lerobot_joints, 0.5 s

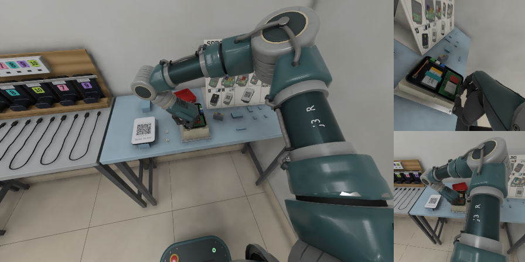R joints 110 11 -118 90 103 -103 167, 511 -49 76, 1 1 -100, -13 -99 -1, 1, tips 18 34 107, 19 55 106, 7 45 63, -10 43 56, -22 42 51. Torso joints 580. Base. Camera 130 -15 497, 63 -11 -77, -18 -98 0
{"j1.pos": 110.2, "j2.pos": 11.4, "j3.pos": -118.2, "j4.pos": 89.5, "j5.pos": 102.9, "j6.pos": -103.1, "j7.pos": 167.2, "grip.pos": 1, "thumb_x.pos": 18.3, "thumb_y.pos": 33.6, "thumb_z.pos": 107.4, "index_x.pos": 19.2, "index_y.pos": 54.7, "index_z.pos": 105.8, "middle_x.pos": 6.7, "middle_y.pos": 44.9, "middle_z.pos": 62.5, "ring_x.pos": -10.0, "ring_y.pos": 43.0, "ring_z.pos": 55.7, "little_x.pos": -21.9, "little_y.pos": 41.7, "little_z.pos": 50.6, "t1.pos": 579.9, "forward.pos": 0.0, "left.pos": 0.0, "turn_left.pos": 0.0}

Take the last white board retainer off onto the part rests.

{"j1.pos": 111.0, "j2.pos": 10.5, "j3.pos": -117.4, "j4.pos": 88.3, "j5.pos": 101.9, "j6.pos": -103.7, "j7.pos": 163.3, "grip.pos": 0, "thumb_x.pos": 18.3, "thumb_y.pos": 39.5, "thumb_z.pos": 104.4, "index_x.pos": 19.2, "index_y.pos": 51.7, "index_z.pos": 104.9, "middle_x.pos": 6.7, "middle_y.pos": 44.4, "middle_z.pos": 63.2, "ring_x.pos": -10.4, "ring_y.pos": 42.4, "ring_z.pos": 56.0, "little_x.pos": -21.4, "little_y.pos": 41.3, "little_z.pos": 51.5, "t1.pos": 579.9, "forward.pos": 0.0, "left.pos": 0.0, "turn_left.pos": 0.0}
